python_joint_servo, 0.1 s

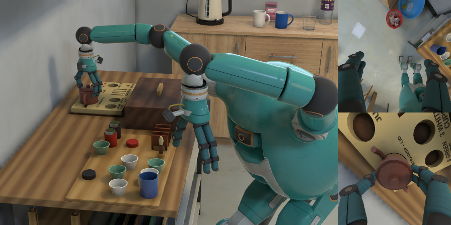R joints 90 113 -75 57 113 -87 -142, 385 -725 72, -1 0 -100, -34 94 0, 67, tips 0 -44 145, 12 40 147, -12 40 146. L joints 159 73 -103 77 -60 105 -55, 547 275 273, 0 0 -100, 0 -100 0, 126, tips 0 75 145, 12 -74 147, -12 -74 147. Torso joints 310. Base. Camera 1206 1230 876, -48 -78 -39, -85 53 0
right.servo_j([1.579, 1.978, -1.307, 1.000, 1.980, -1.515, -2.473])
right.gripper.move(0.067)
right.move_thumb(0.000, -0.044, 0.145)
right.move_index(0.012, 0.040, 0.147)
right.move_middle(-0.012, 0.040, 0.146)
left.servo_j([2.776, 1.281, -1.802, 1.344, -1.054, 1.829, -0.962])
left.gripper.move(0.126)
left.move_thumb(0.000, 0.075, 0.145)
left.move_index(0.012, -0.074, 0.147)
left.move_middle(-0.012, -0.074, 0.147)
torso.move(0.310)
base.move(0.000, 0.000, 0.000)

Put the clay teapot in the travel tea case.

right.servo_j([1.571, 1.978, -1.315, 1.005, 1.989, -1.501, -2.474])
right.gripper.move(0.052)
right.move_thumb(0.000, -0.013, 0.139)
right.move_index(0.012, 0.015, 0.142)
right.move_middle(-0.012, 0.016, 0.142)
left.servo_j([2.776, 1.282, -1.802, 1.344, -1.054, 1.829, -0.962])
